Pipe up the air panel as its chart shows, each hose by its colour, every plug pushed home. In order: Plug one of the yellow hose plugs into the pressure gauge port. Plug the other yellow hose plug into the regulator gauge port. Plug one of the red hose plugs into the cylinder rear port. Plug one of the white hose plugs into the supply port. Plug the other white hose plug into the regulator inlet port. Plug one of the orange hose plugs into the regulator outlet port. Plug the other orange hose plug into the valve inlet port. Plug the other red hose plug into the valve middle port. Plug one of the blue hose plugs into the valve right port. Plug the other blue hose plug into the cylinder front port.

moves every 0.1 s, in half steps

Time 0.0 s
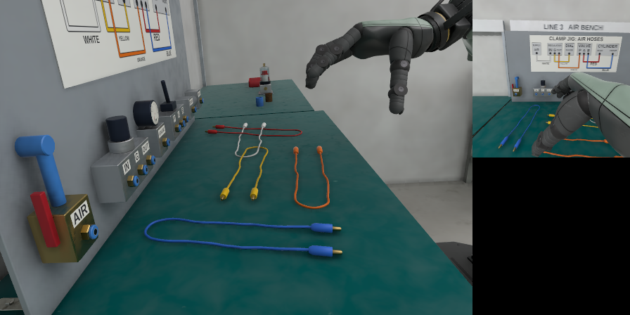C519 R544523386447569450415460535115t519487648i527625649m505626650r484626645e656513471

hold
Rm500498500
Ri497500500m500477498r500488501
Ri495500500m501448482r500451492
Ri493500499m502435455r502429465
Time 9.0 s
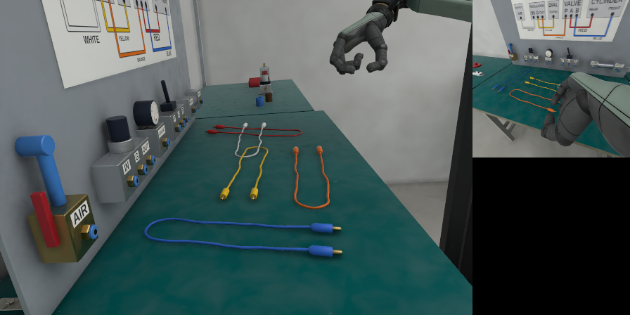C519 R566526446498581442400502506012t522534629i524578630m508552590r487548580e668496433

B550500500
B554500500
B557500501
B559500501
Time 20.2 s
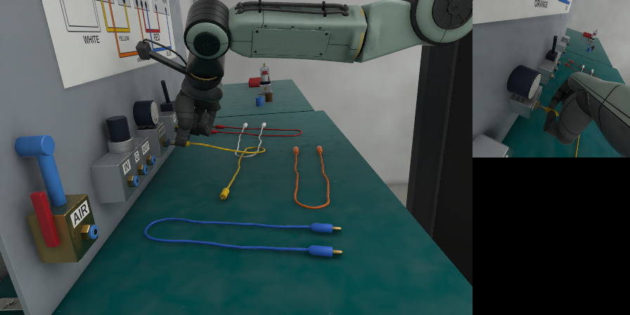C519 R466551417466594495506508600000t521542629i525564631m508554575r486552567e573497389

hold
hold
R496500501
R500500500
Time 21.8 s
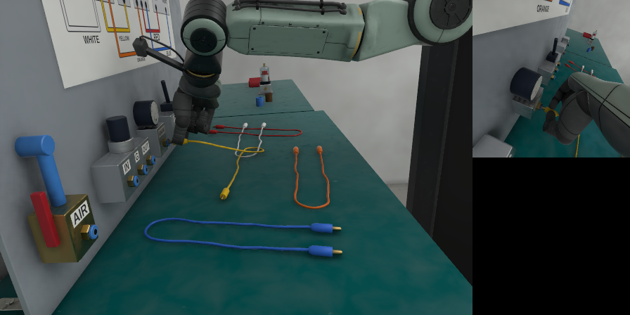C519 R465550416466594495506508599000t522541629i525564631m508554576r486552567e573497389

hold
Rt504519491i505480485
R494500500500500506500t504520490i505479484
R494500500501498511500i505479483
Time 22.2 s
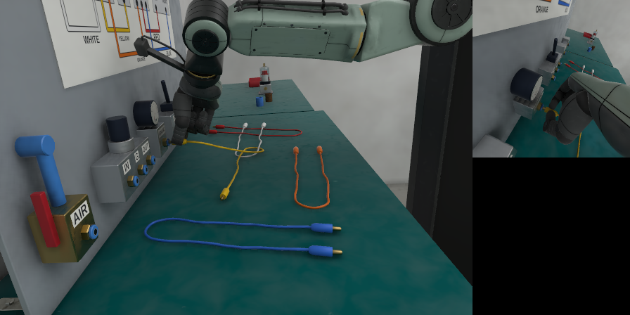C519 R465550416464593495506508600000t522541629i525564632m508554576r486552567e573497389

R492500500
R488500498501502502500
R484498499
R480496498499502502500
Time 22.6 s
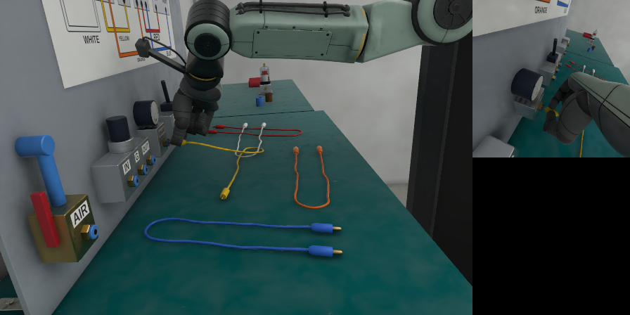C519 R464550416462592495506508600000t521542629i525564632m508554576r486552567e573497389

R477496499
R475496499500502500500
R478498497
R480498498t504521488i505480486
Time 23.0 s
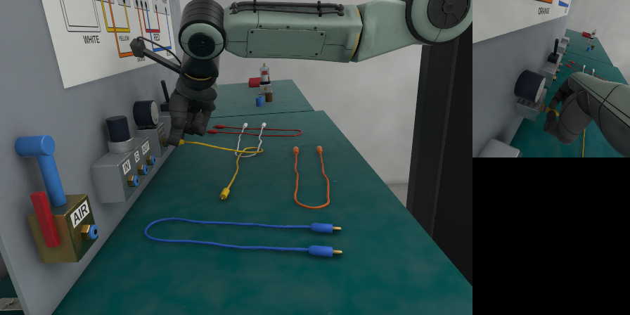C519 R463550416462593496508508599000t521542629i525565632m508554576r486552567e571497389

hold
R480498498
hold
hold
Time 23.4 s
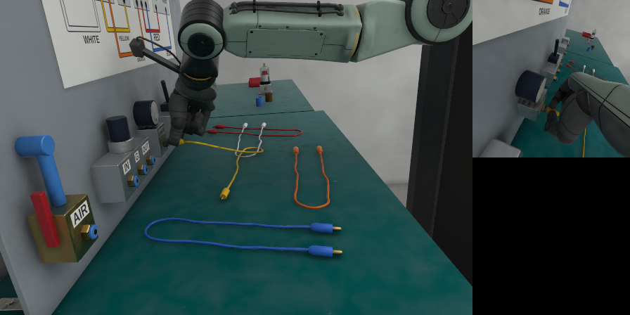C519 R462550416462592496508508599000t520542628i525565632m508554576r486552567e571497389

R488500498t503511495i503489493
R494500498t501500500i500499500
R496500499t500499500i499500500
R496498499i497500499
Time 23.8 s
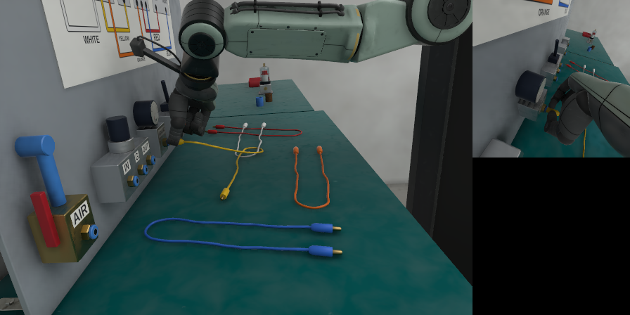C519 R462550416462592496508508599000t520542628i525566633m508554576r486552567e572497389

R496496499t500498500i499501499
R501488498t500498500
R518466497500498500500t500495500i499505499m500500501r500500501
R537452496499492504500t501499500i500503499m500499504r500498503
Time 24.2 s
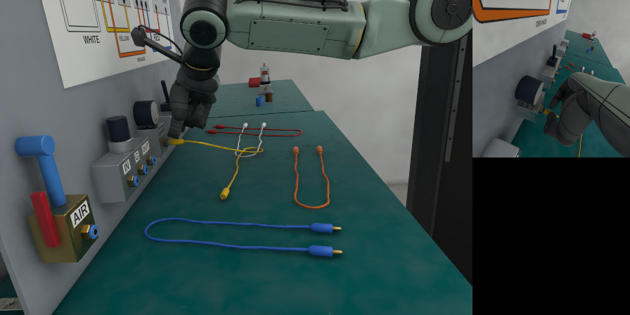C519 R464545416461592495506508599005t520538628i524570631m508554576r486552568e573497389

R543466494500478515500t501496500i499506499m500498507r500497506
R544486492499464523500t501494500i499507499m500498509r500497508
R545494490498458527500t501493501i499507499m500499508r500498507
R536500492497458522500t501496500m500500506r500499506
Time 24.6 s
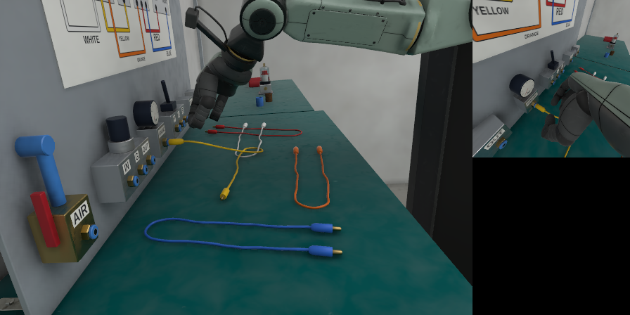C519 R473541413451585482478508597013t521532629i523577630m508552586r487548577e595498389

R528508492495460517500t501500500m500500504
R526510491495462515500t501502500
R523508492497464511500
R523508494498464506500
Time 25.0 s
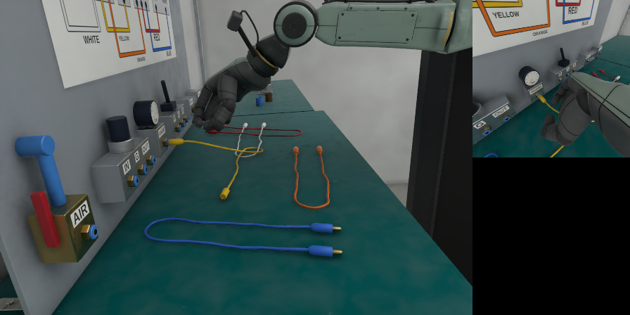C519 R478542411451580465450507586013t522534629i523579630m508552589r487548579e607497384

R521508494499466504500t500501500
R519508493498466501500
R517508493500464500500
R519508493502462501500
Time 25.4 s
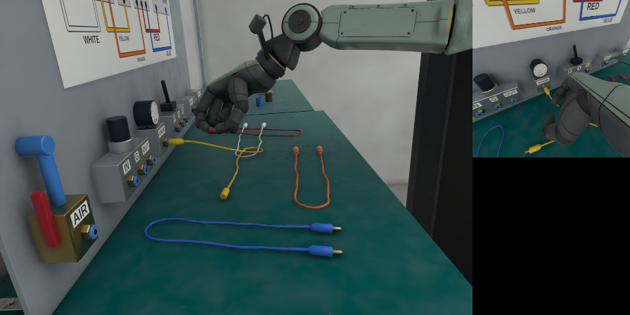C519 R483544408462579452428507569012t522534629i523579630m508552589r487548579e608496381

R521508492502460499500
R522516490503458497500
R522536488503454497500
R522552488502452499500
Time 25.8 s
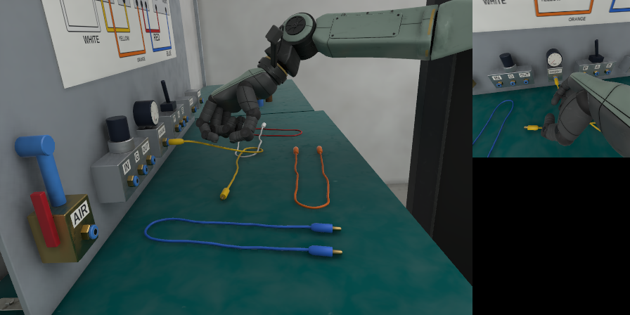C519 R489550406480581445409507542012t522534629i523579630m508552589r487548579e602497381

R515560492502466499500
R505562497502486499500
R502542499
hold
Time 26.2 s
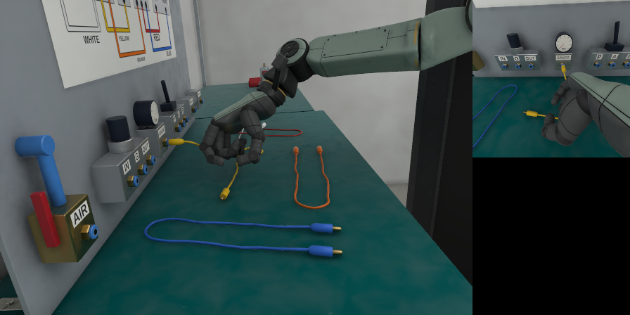C519 R491561405487581443405507531012t522534629i523579630m508552589r487548579e597498383

hold
hold
R492512470512492495500
R484526443524484490500
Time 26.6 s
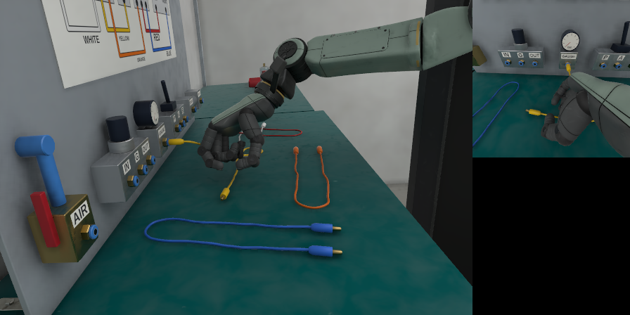C519 R490563401491585448404507528012t522534629i523579630m508552589r487548579e598498383

R482532440525484493500
R487532452520486496500t500501500i500499500
R492528470511492497500t500500499
R498522487t501505498i501495498m500500499r500500499
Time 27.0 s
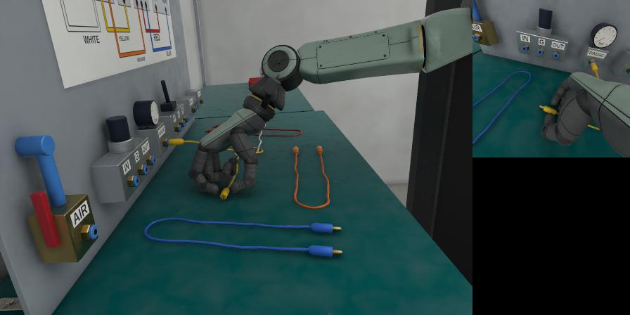C519 R488570392499591459402508521011t522535628i523578630m508552589r487548579e598498386

R501512496t500501500i500499500m500500501r500500501
hold
Rt501505498i501495498m500500498r500500499
Rt501509496i502492497m500499496r500500496
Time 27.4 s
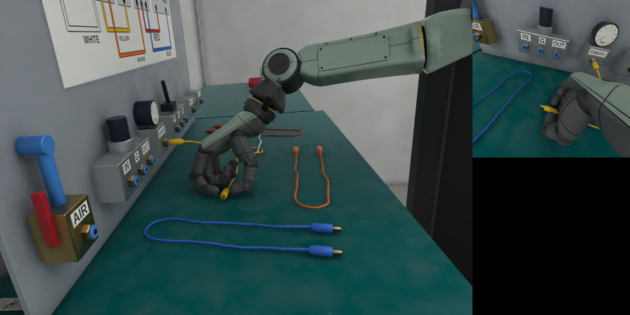C519 R488571392498591459402507521005t523539627i524574628m508552588r487548579e598498386

Rt501513494i502487495
Rt501513494i502488495m500500496r500500496
Rt501512496i502489496m500500496r500500497
R500500500t501512495i502488495m500500496r500500497
